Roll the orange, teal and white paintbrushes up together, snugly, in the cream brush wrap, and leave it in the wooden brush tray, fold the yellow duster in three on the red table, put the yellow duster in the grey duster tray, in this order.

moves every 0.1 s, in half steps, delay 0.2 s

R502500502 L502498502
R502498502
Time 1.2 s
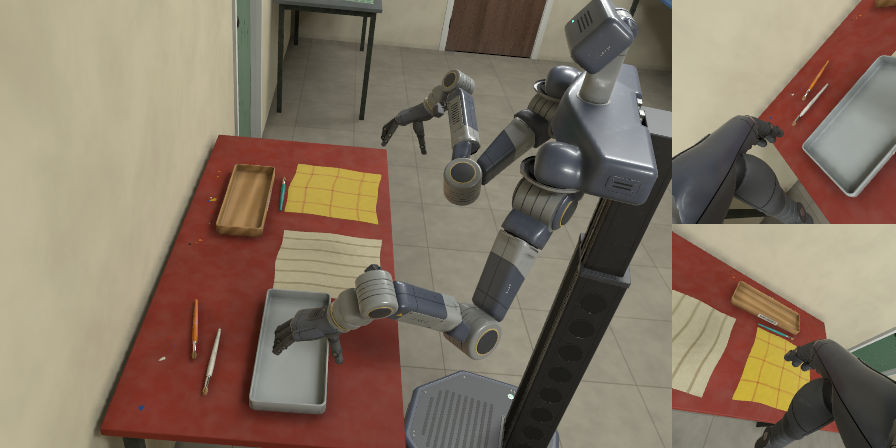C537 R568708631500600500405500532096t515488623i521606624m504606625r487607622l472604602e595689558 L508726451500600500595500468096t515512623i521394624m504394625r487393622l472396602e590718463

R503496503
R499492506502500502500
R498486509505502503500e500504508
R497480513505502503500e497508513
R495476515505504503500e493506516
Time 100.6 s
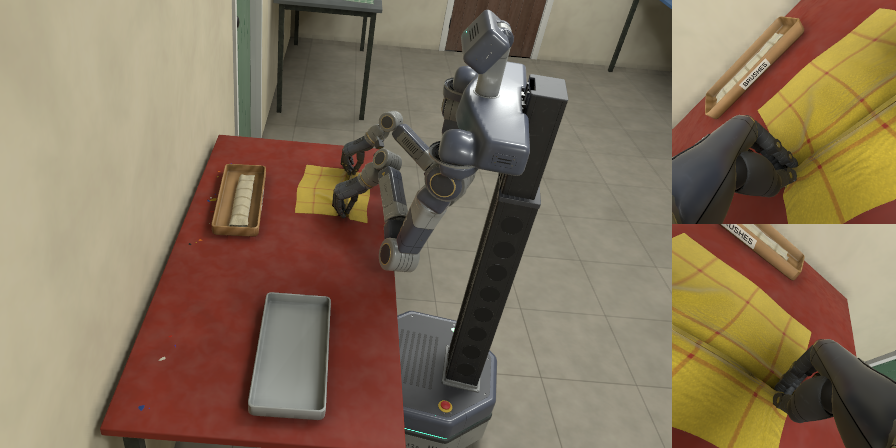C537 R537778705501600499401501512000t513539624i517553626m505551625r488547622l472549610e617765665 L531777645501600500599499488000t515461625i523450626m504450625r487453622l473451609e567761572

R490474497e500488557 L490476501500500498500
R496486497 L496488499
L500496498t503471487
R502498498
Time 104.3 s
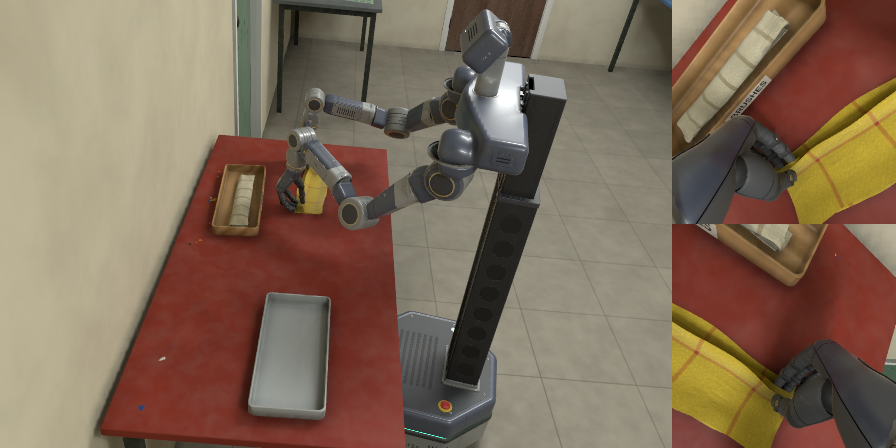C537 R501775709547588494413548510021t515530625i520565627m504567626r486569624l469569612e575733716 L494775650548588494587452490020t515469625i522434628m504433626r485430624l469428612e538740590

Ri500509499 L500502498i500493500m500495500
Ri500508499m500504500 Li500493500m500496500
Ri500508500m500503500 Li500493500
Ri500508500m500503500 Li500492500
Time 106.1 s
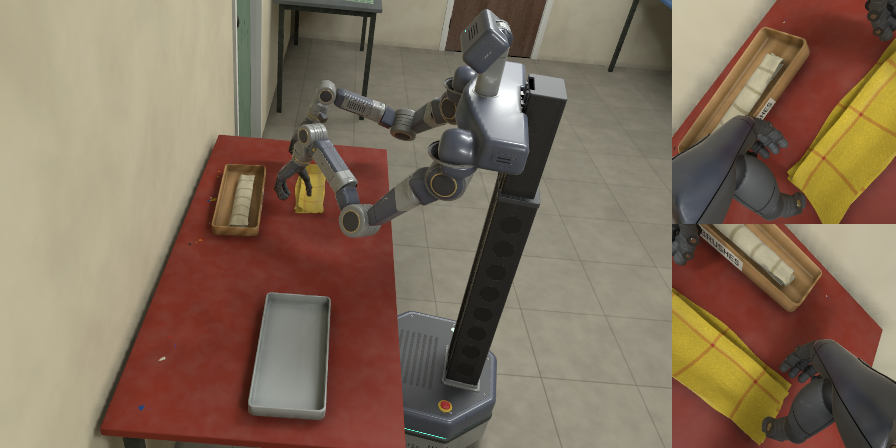C537 R499767709530596500405529486061t515509625i521584626m504585626r488585622l473587609e581735718 L493767650529595493588470464061t515491624i521415625m504415625r487415622l473413610e539743584

R514500496491446511500e505494509 L514498496511554509500
R514498496491446511500 L512500496511554509500
R514498498491446509500 L512500496511554509500
R512498498493446509500 L512500496511554509500
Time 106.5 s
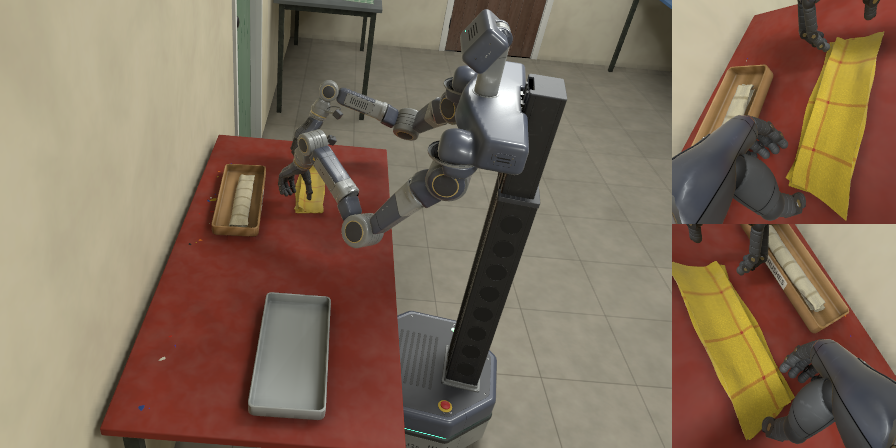C537 R501768709521598504415521451061t515509625i521584625m504585626r488585622l473587609e584735720 L495767650520598491570479432061t515491624i521416625m504415625r487415622l473413610e541746578

R512498496493446511500 L512500496511554509500
R514500496491446511500 L512500496509554509500
R514500498491444511500 L514500496509554509500
R514500498491446511500 L512500496511552507500
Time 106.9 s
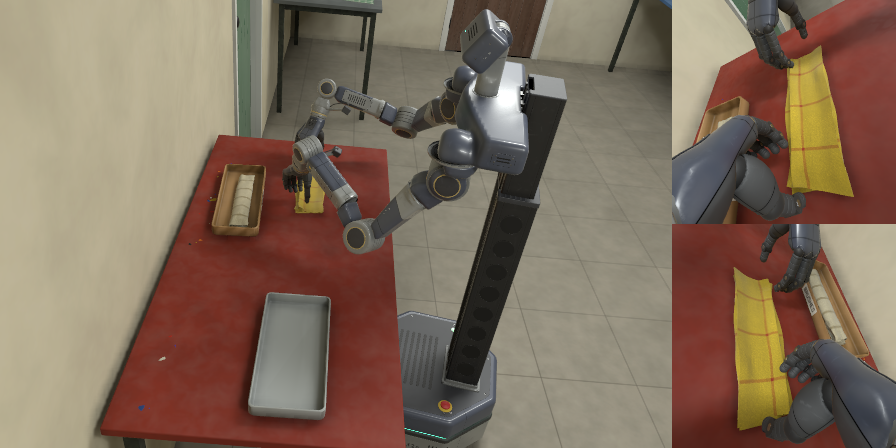C537 R504768709510599505446510416061t515509625i521584625m504585626r488585622l473587609e583734720 L497768650509599493533491406061t515491624i521416625m504415625r487415622l473413610e542748574

R516508498493454509500 L513510494509546507500
R518518498495464507500 L517518494507538507500
R518522498497476504500e502500500 L518522496504524503500
R516522496e506502501 L516522498502510500500
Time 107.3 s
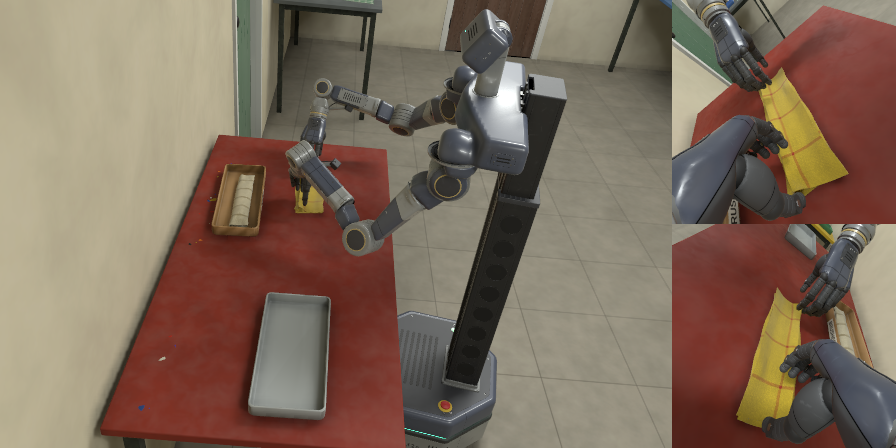C537 R506769709501600501480501402061t515509625i521584625m504585626r488585622l473587609e580731720 L499769649501600498496498400061t515491624i521416625m504415625r487415622l473413610e541748572

R510512497500498500500 L510514499
hold
hold
hold
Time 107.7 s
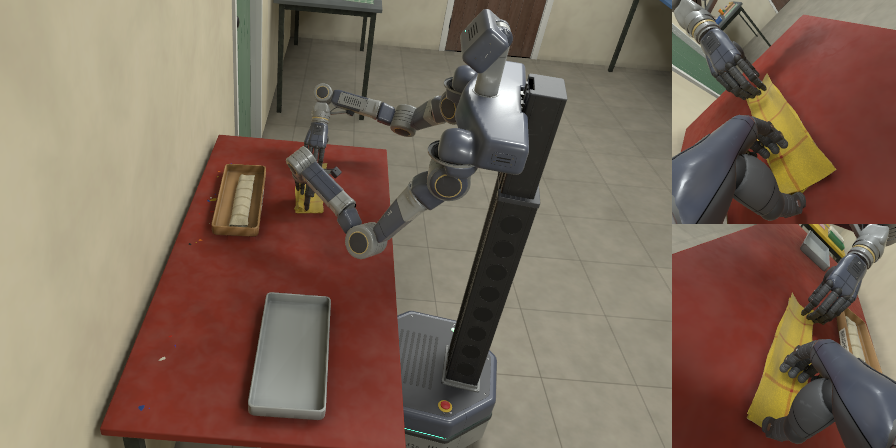C537 R509773708500600500488500401061t515509625i521584625m504585626r488585622l473587609e582732720 L502773649500600500488500401061t515491624i521416625m504415625r487415622l473413610e543749571

R494502503500494500500t500505500i500495500m500495500r500495500l500494500 L504502499502496502500t500495500i500505500m500505500r500505500l500504500
R487508508498490500500 L506506503502490502500
R483516508498488500500i500495500m500495500r500495500l500495500 L509516505502488500500t500495500i500505500m500505500r500505500
R483522508498488500500t500504500i500495500m500495500r500495500l500495500 L509524507504488499500t500496500i500505500m500505500r500505500l500503499
R490520503500492500500t500504500i500495500m500494500r500495500l500494500 L507522505502492500500t500496500i500505500m500505500r500505500
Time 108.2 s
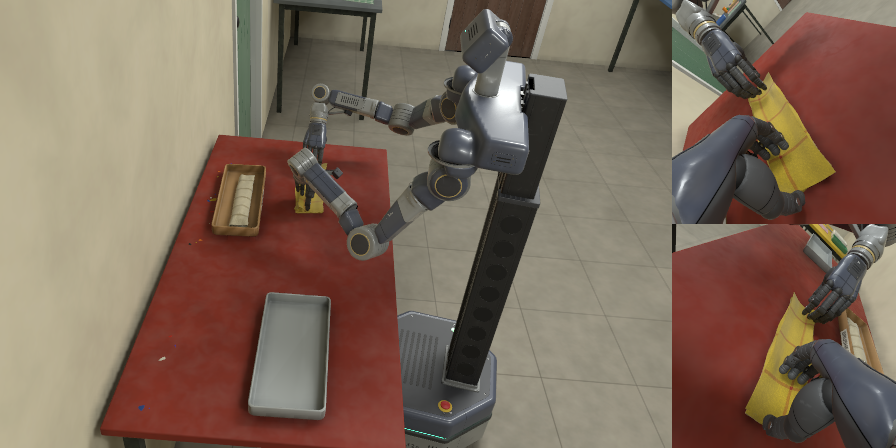C537 R507774710500600499492499400054t515512625i521580625m504581626r488581622l473582609e579730720 L502774650500600501492501400054t515488624i521419625m504419625r487419622l473417610e545751571

R497512496500496502500t500504500i500495500m500494500r500495500l500495500 L504514503t500496500i500505500m500505500r500505500l500504500
R501506492t500504500i500495500m500494500r500495500l500495500 L503506504t500496500i500505500m500505500r500505500l500506500
R501502492t500504500i500495500m500494500r500495500l500495500 L503504504t500496500i500505500m500505500r500505500
R501502492t500505500i500495500m500495500r500495500l500495500 L501504504t500496500i500505500m500505500r500505500l500505500
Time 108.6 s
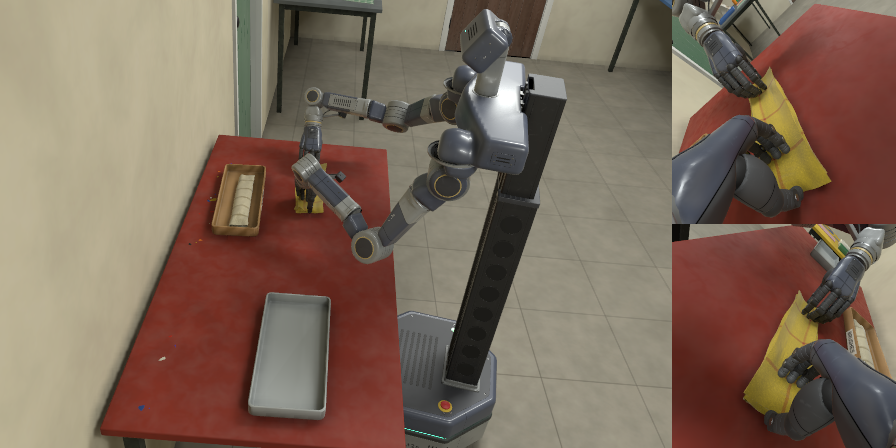C537 R504778711500600498498498400044t515516625i521575625m504575626r488575622l472575609e574728719 L503778651500600502498502400043t515483624i521425625m504425625r487424622l473420609e548753570

R501504492t500505500i500495500m500494500r500495500l500495500 L501504504t500496500i500505500m500505500r500505500l500505500
R501502494t500505500i500495500m500495500r500495500l500495500 L503504504t500496500i500505500m500505500r500505500l500505500
R501502492t500506500i500495500m500495500r500495500l500495500 L503504504t500496500i500505500m500505500r500505500l500505500
R501504492t500506500i500495500m500494500r500495500l500495500 L501504504t500496500i500505500m500505500r500505500l500505500
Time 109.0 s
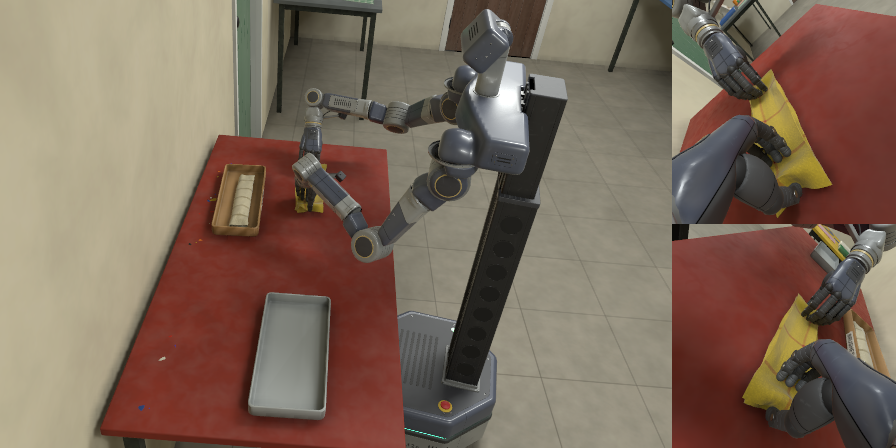C537 R504778709499600497499497400033t515521625i521568625m504569625r488569622l472569609e574729718 L503778653500600502498502400034t515479624i521431625m504431625r487431622l473427609e548752571

R501502492t500506500i500495500m500495500r500495500l500495500 L501504504t500495500i500505500m500505500r500505500l500505500
R503502492t500506500i500495500m500495500r500495500l500495500 L503504504t500495500i500505500m500505500r500505500l500505500
R501504494t500506500i500495500m500495500r500495500l500495500 L503504504t500495500i500505500m500505500r500505500l500505500
R501504494t500506500i500495500m500495500r500495500l500495500 L501504504t500495500i500505500m500505500r500505500l500505500
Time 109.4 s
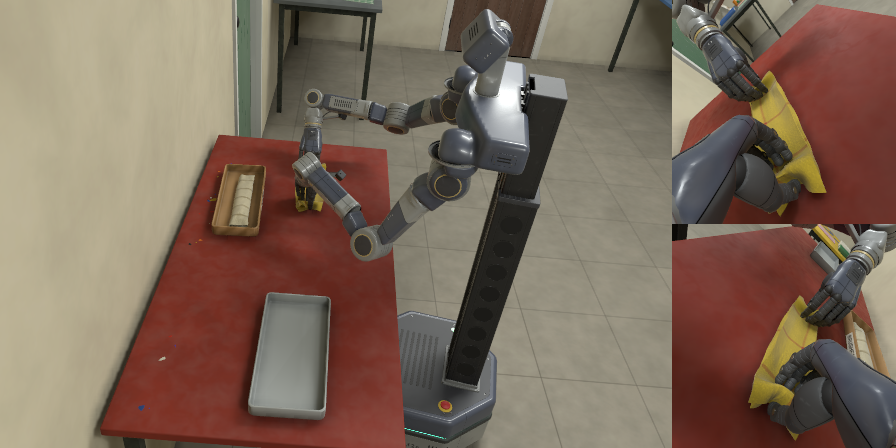C537 R504778707500600497499497400021t515527625i521562625m504563626r488562622l472563609e574729718 L503778654500600502498502400024t515475624i521436625m504436625r487437622l473434609e547752572

R503504492t499507499i500495500m500494500r500495500l500495500 L501504504t500495500i500505500m500505500r500505500l500505500
R503504492t500509499i500494500m500494500r500494500l500495500 L503504504t500494500i500506500m500505500r500505500l500505500
R501504492t500504499i500494500m500494500r500494500l501495500 L503504504t500494500i500506500m500505500r500505500l500505500
R501504492i500493499m500494499r500494500l501495500 L503504504t500493500i500506500m500506500r500505500l500505500
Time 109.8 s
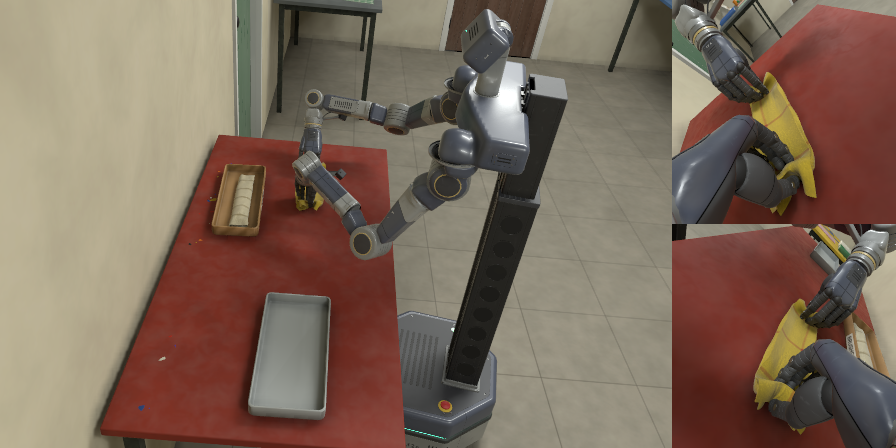C537 R504778706499600498499498400012t515530625i521557626m504558626r488556622l472556609e575730718 L503778656500600502498502400013t515470625i521442626m504442625r487443622l473440609e546751573

Ri500492498m500494499r500495500l500496500 L502506502t500497499i500507499m500506500r500505500l500505500
Rm500494499 L502506500i500507498m500506500r500505500l500505500
Rt501510498i499496499m500498499 Lt501493499i500504499m500502499l500505500
Rt502521494i498492497m500496498 Lt502483496i500508497m500503498
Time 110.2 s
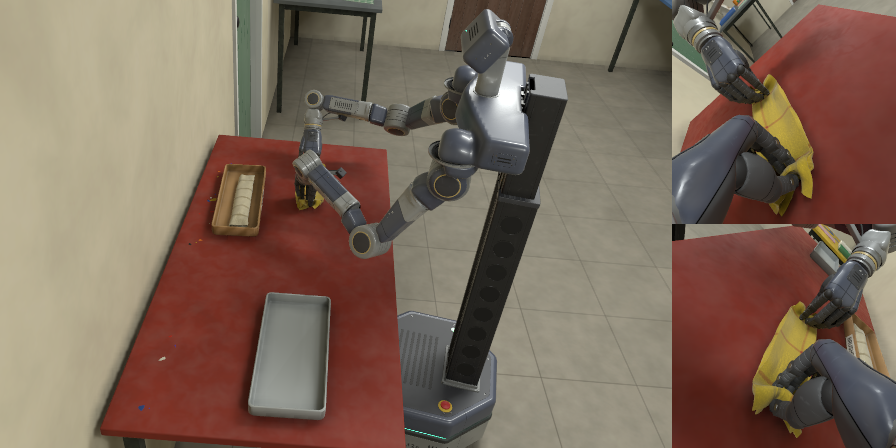C537 R504778705499600498499498400006t514530625i522551626m504552626r488549622l472550609e575730717 L503778657500600502498502400007t515469626i521447626m504447626r487450622l473446609e546751573

Rt504530489i498487494m501494496 Lt503473491i499512495m500505496
R502504498t505531488i498485493m501492496 Lt504468487i498517493m501507496
hold
Rt504530488i496486494r500499499 Lm501508496
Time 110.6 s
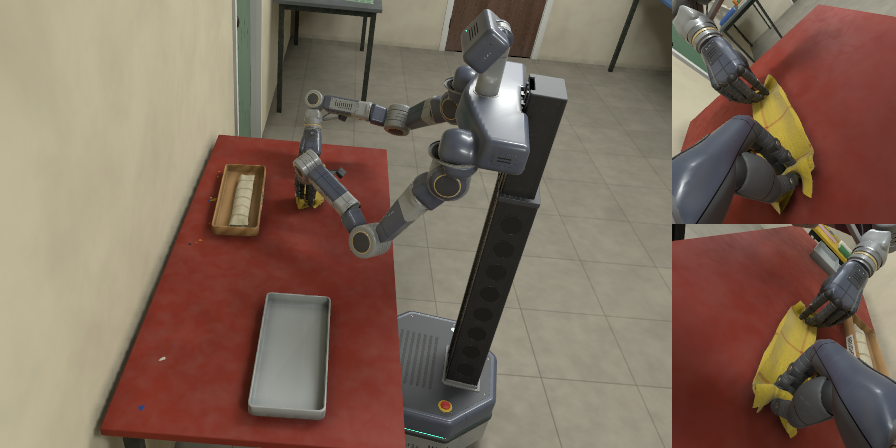C537 R504778705499600498499498400003t513532625i521550626m504551626r488548622l472549609e575730717 L503778657500600502498502400004t515467625i522448626m504448626r487453622l473451609e546751573

hold
R504500497t504531488m500491496 L502502498
R504492497 L502494498
R502480500502500500500 L502482498498500500500
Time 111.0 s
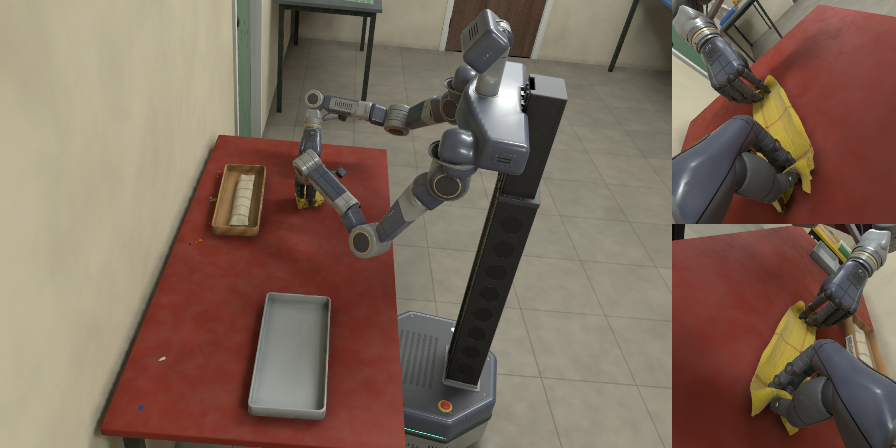C537 R504778705499600498499498400002t514533625i526548625m505551626r487548622l472549609e575730717 L503778657500600502498502400002t515465625i522449626m504448626r487453622l473451609e546751573

R502468500504500499500m501490495 L502470498498500500500
R504470497m501489495 L502470498498500500500
R504478497 L502476498498500500500
R502488498 L502488498
